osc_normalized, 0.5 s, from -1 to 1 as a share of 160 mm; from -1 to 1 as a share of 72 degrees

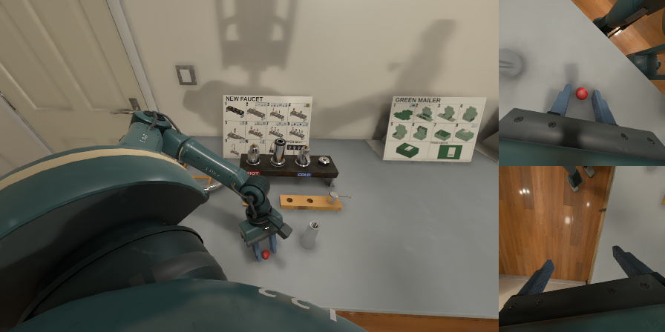R 418 -308 394, 0 1 -100, 42 91 1, 110. L 271 190 24, -9 -33 -94, -96 26 0, 39. Base. Head 47 40. Camera 87 62 534, 52 56 -64, 73 -68 0

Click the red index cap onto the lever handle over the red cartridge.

[0.000, 0.000, 0.000, 0.000, 0.000, 0.000, -1.00, 0.000, -0.001, -0.031, 0.000, 0.000, 0.000, 0.44, 0.000, 0.000, 0.000, 0.000, 0.000]
